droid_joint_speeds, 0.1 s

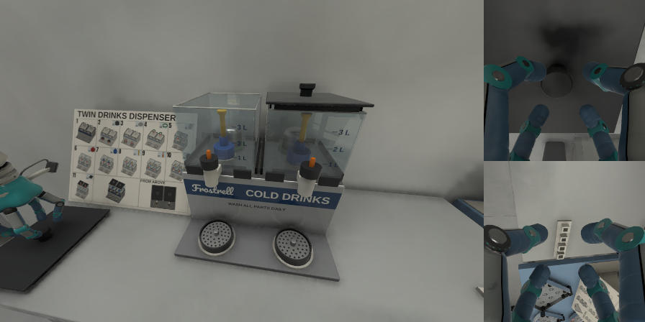R joints 71 50 -64 133 70 -101 112, 369 -172 1017, 28 -8 -96, 91 -31 29, 42, tips 0 -28 123, 28 0 123, 0 28 123, -28 0 123. L joints 55 107 -128 112 -103 16 -2, 130 588 801, 0 0 -100, 94 -35 1, 46, tips 0 29 123, 29 0 123, 0 -30 123, -29 0 123. Torso joints 502. Base. Head 30 30. Camera 154 46 1121, 75 44 -50, 51 -86 0

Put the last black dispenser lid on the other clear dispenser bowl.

[0.00, 0.00, 0.00, 0.00, 0.00, 0.00, 0.00, 0.66, 0.000, 0.000, 0.000, 0.000, 0.000, 0.000, 0.000, 0.000, 0.000, 0.000, 0.000, 0.000, -0.12, -0.28, -0.04, -0.31, 0.30, -0.22, -0.20, 0.64, 0.000, 0.000, 0.000, 0.000, 0.000, 0.000, 0.000, 0.000, 0.000, 0.000, 0.000, 0.000, 0.000, 0.000, 0.000, 0.00, 0.00, 0.00]
